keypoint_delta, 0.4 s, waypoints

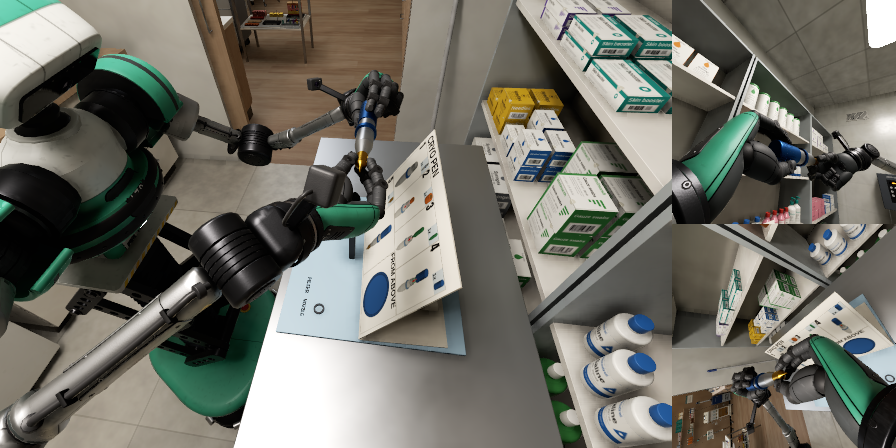R 21 271 330, 12 -1 99, 78 62 -9, 6, tips 15 37 124, 24 60 126, 6 56 125, -10 42 56, -22 42 51. L 42 273 450, -11 1 -99, -49 87 6, 20, tips 15 -28 125, 23 -64 125, 7 -64 125, -10 -43 56, -22 -42 51. Base. Camera 704, -3 77 64, 100 3 0

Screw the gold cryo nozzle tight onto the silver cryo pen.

R467499506517495498484502502t503518493i498488496m500493496r500500500l501500500 L469500504521487498470508505t504468488i498518493m499514494r499501501l500500500 B500500500
